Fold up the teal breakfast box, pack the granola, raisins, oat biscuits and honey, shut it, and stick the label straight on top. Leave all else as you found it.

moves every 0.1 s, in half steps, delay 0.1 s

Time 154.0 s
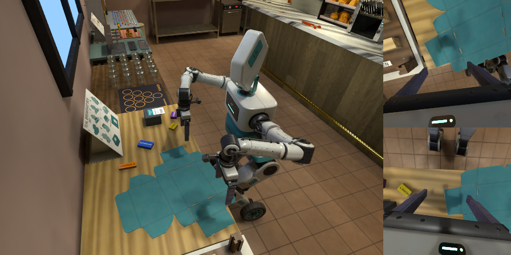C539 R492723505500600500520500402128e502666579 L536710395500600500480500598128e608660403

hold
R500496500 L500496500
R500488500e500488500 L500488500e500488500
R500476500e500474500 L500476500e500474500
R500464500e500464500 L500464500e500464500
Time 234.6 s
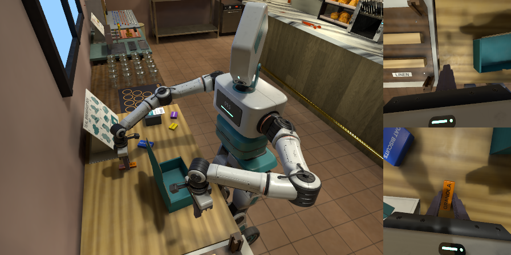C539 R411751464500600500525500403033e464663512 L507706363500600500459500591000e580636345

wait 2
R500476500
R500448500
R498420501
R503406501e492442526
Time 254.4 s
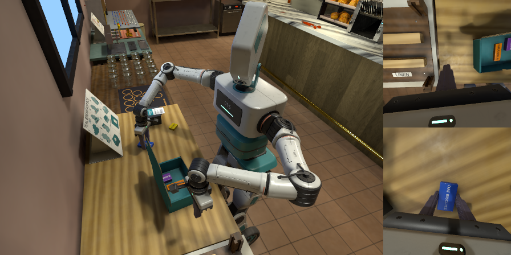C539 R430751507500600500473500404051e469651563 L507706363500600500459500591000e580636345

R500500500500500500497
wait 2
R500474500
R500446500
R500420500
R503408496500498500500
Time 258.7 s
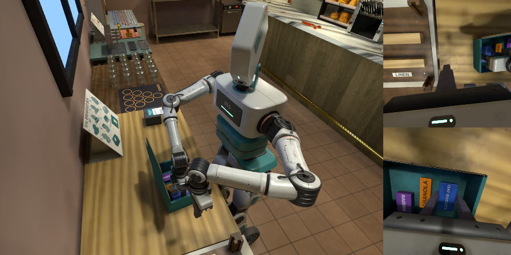C539 R488751414500600500541500409051e476658484 L507706363500600500459500591000e580636345

hold
hold
R500474500
R500444500
R498418501
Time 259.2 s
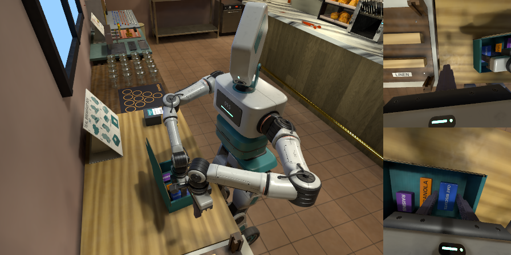C539 R488749414499600500541500409062e476656484 L507706363500600500459500591000e580636345

R500406504
R498414523502512499500
R494432545502524499500
R493460561499530498500
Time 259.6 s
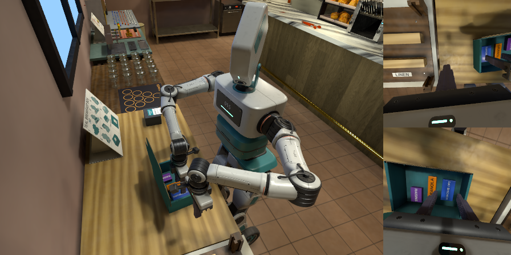C539 R488730416499600500537500407062e473645488 L507706363500600500459500591000e580636345

R493484570499534498500e472476562
R489498571502538499500e477478559
R491500570502538499500
R492500572502536499500
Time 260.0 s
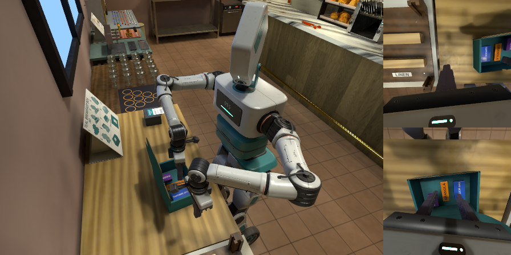C539 R486725431500600499512499401062e467639502 L507706363500600500459500591000e580636345

R492502572502536499500
R491502570502536499500
R491500570502536499500
R491500570500536500500
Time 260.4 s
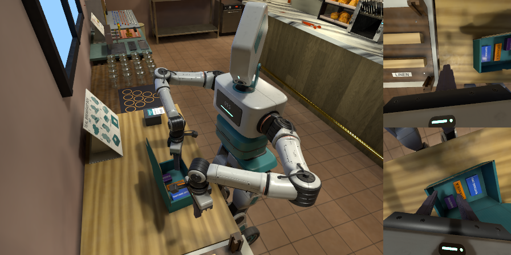C539 R484725447500600500484500401062e464637516 L507706363500600500459500591000e580636345

R489500571500536500500
R489500571502538499500
R491500570502538499500
R492500572502536499500e509492566
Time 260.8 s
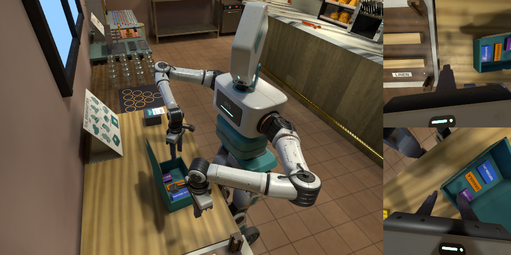C539 R482725462500600499457499410062e463636532 L507706363500600500459500591000e580636345

R492500572502536499500
R491500570500536500500
R491500570501536502500
R491500570503536501500
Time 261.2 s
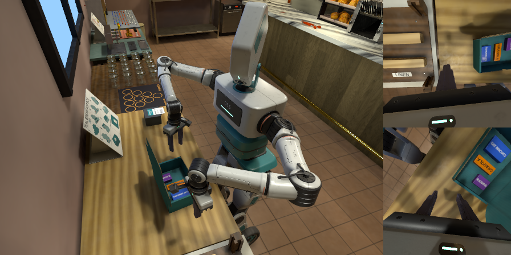C539 R480725478500600499434499425062e465636549 L507706363500600500459500591000e580636345

R491500570502536499500
R492500572502536499500
R492500572502536499500
R491500570500536500500
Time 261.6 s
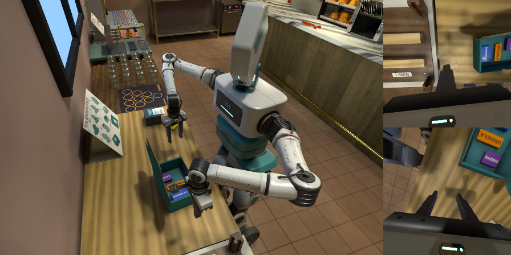C539 R478725494500600500416500446062e472638566 L507706363500600500459500591000e580636345

R491500570500536500500e553514570
R492500572502536499500
R491500570502536499500
R491502570503538501500
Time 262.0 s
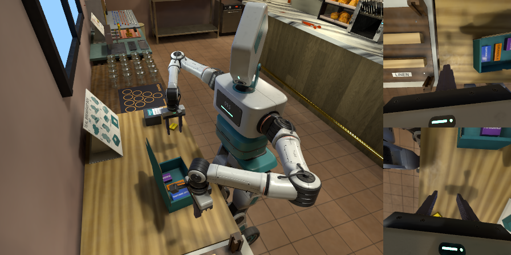C539 R476725509500600499404500472062e484642583 L507707363500600500459500591000e580637345

R491500570503536501500
R491500570502536499500
R490500573500536500500
R490500573501536502500
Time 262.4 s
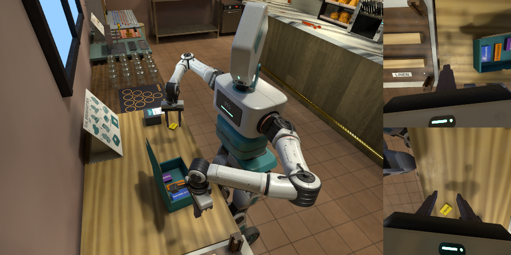C539 R475725525500600500400500500062e499650596 L507706363500600500459500591000e580637345

R491500570503536501500
R491502570502536499500
R490508569502536499500
R492528563502534499500e552526511
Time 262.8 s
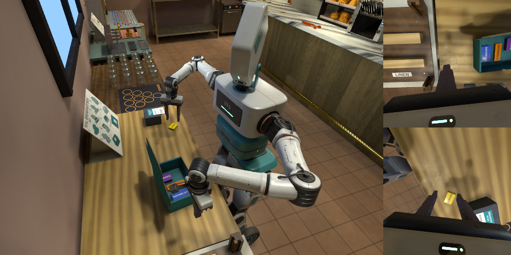C539 R472725541500600499404500527062e516657603 L507706363500600500459500591000e580637345

R493548552502528499500
R496554529501514502500
R501548511501504502500
R500528500
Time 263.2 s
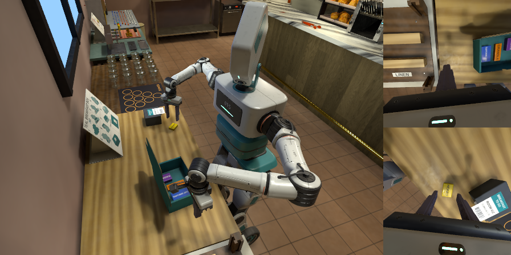C539 R471734552501600500411501546062e524660605 L507706363500600500459500591000e580636345

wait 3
R500500500
hold
hold
R500516500500500500497
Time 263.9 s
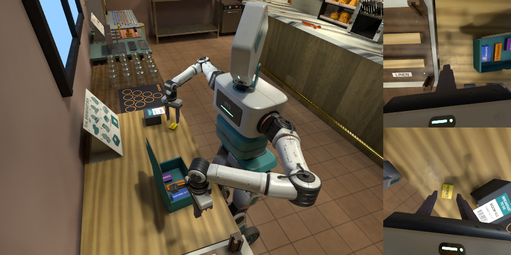C539 R471737552500600500411500546062e524660605 L507706363500600500459500591000e580636345

R500534500e487480500
R501548502e479472499
R498554501e471472496
R499546498500500500497
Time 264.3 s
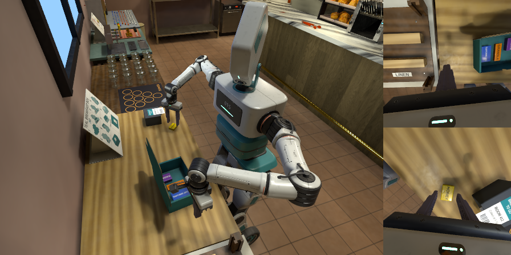C539 R471744552500600500411500546059e521656604 L507706363500600500459500591000e580636345

R500532500
R500516500500500500497
R500504500
hold
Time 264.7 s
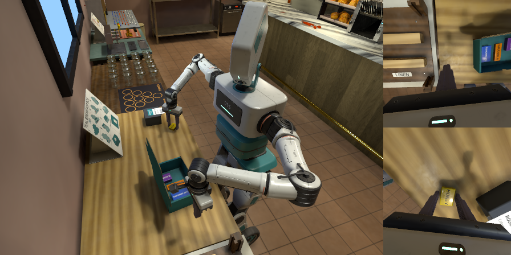C539 R471751552501600500411500546053e516654603 L507706363500600500459500591000e580636345

R500500500498500501497
hold
R500500500500500500497
hold
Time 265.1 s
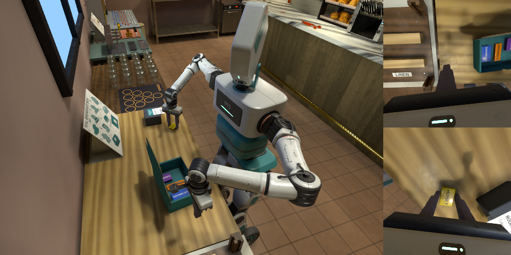C539 R471751552500600500411500546050e517654603 L507706363500600500459500591000e580636345

R500500500500500500497
hold
R500500500500500500497
hold
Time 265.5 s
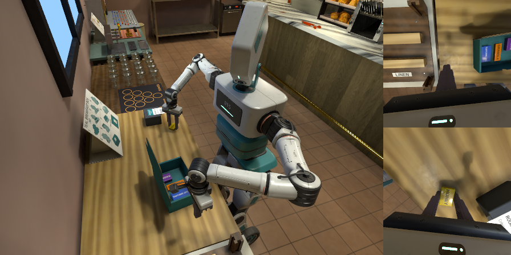C539 R471751552500600500411500546042e517654603 L507706363500600500459500591000e580636345

hold
hold
R500472500
R500442500
R500416500
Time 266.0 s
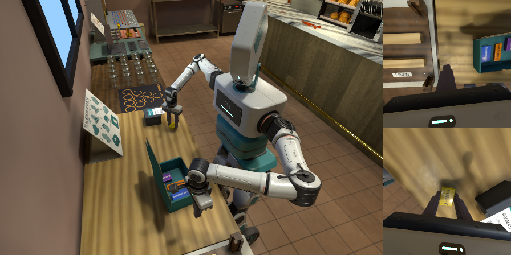C539 R471747552500600500411500546042e518654604 L507706363500600500459500591000e580636345

R500404496500498500500
R504414480502486499500
R505434464502474499500
R506460451500468500500
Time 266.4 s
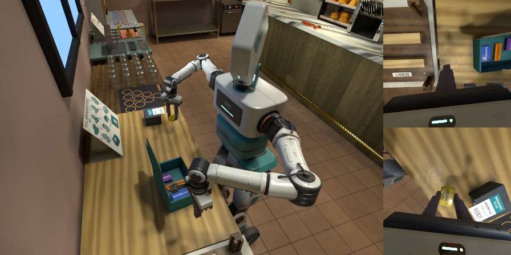C539 R471728549500600500408500539042e523654605 L507706363500600500459500591000e580636345

R506484446499464498500
R507496444499462498500
R507500444500462500500
R507500444500462500500
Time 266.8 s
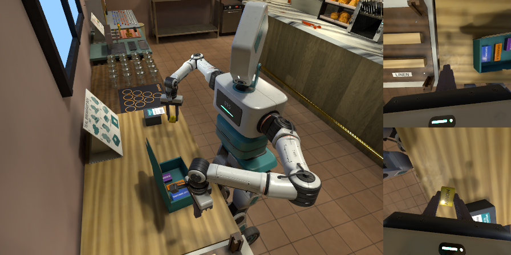C539 R473725537500600500401500513042e513652602 L507706363500600500459500591000e580636345

R507500444500462500500
R507500444500462500500
R506500446500464500500
R506500446497464499500
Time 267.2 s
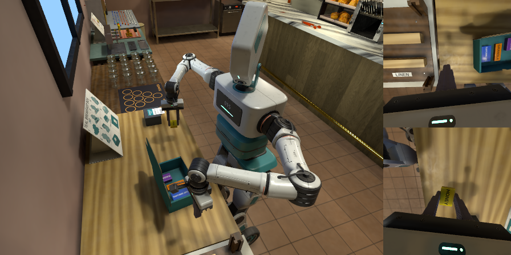C539 R474725525500600501401500484042e500650596 L507706363500600500459500591000e580636345

R507500444497462499500
R507500444500462500500e447484457
R507500444500462500500e446480450
R505500445500464500500
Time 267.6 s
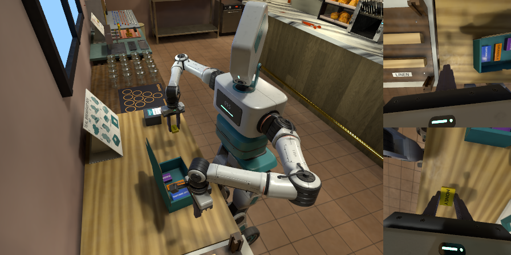C539 R476725513500600501410500456042e488647588 L507706363500600500459500591000e580636345

R506500446500464500500
R508500446497462499500
R508500446497462499500
R507498444500464500500
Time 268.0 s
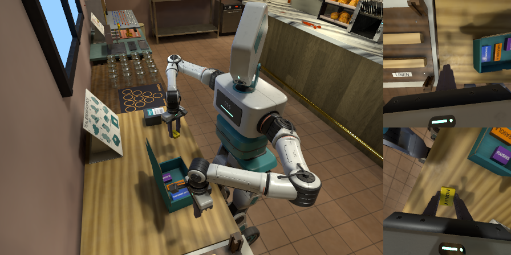C539 R477725501500600500426500432042e477645576 L507706363500600500459500591000e580636345

R507498444500464500500
R505500445500462500500
R506500446498462501500
R508500446497462499500
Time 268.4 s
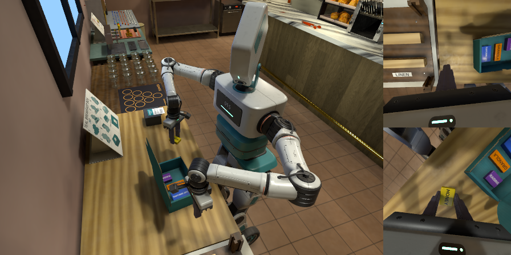C539 R479725488500600501449501414042e469643563 L507706363500600500459500591000e580636345

R507500444499462498500
R507500444500464500500e480494439
R507500444498464501500e484492443
R506500446498462501500e488494446
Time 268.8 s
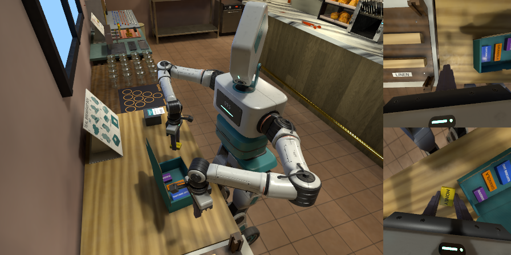C539 R480725476500600500475500403042e464643549 L507706363500600500459500591000e580636345

R506500446500462500500
R507500444500464500500
R508500446500464500500
R506500446498462501500
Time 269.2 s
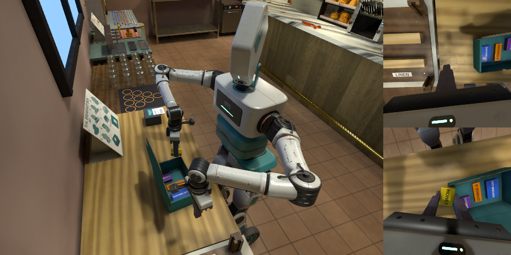C539 R482725464500600501503501400042e462642536 L507706363500600500459500591000e580636345

R505500445498462501500
R507502444500464500500
R507506448500466500500
R505516464497474499500
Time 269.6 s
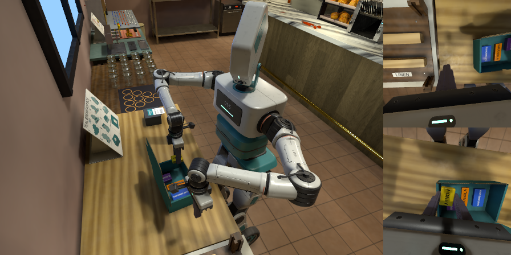C539 R483725452500600501531501405042e462643523 L507706363500600500459500591000e580636345

R501524479497484499500
R500516491
R501506497
hold
